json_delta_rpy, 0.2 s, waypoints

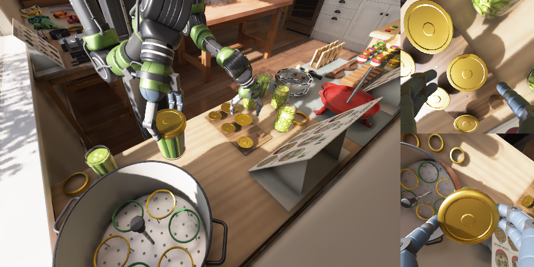R 473 -197 332, 0 1 -100, -53 85 1, 83, tips 0 -49 145, 12 51 146, -12 52 146. L 391 231 78, 0 0 -100, 75 67 0, 95, tips 0 57 145, 12 -56 147, -12 -55 147. Base. Camera 787 -332 641, -54 41 -73, 62 79 -2

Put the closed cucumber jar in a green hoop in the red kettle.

{"right": {"position": {"x": 2.9, "y": -80.3, "z": 5.4}, "rotation": {"roll": -0.5, "pitch": 0.0, "yaw": -11.0}, "grip": 0.54, "thumb": {"thumb_x": 0.0, "thumb_y": 32.5, "thumb_z": -5.0}, "index": {"index_x": 0.0, "index_y": -27.5, "index_z": -2.0}, "middle": {"middle_x": 0.0, "middle_y": -27.5, "middle_z": -1.9}}, "left": {"position": {"x": -0.1, "y": 0.0, "z": -0.3}, "rotation": {"roll": 0.1, "pitch": 0.0, "yaw": 0.0}, "thumb": {"thumb_x": 0.0, "thumb_y": 0.3, "thumb_z": 0.0}, "index": {"index_x": 0.0, "index_y": -0.8, "index_z": 0.0}, "middle": {"middle_x": 0.0, "middle_y": -0.2, "middle_z": -0.1}}, "base": {"forward": 0.1, "left": 0.0, "turn_left": 0.0}}
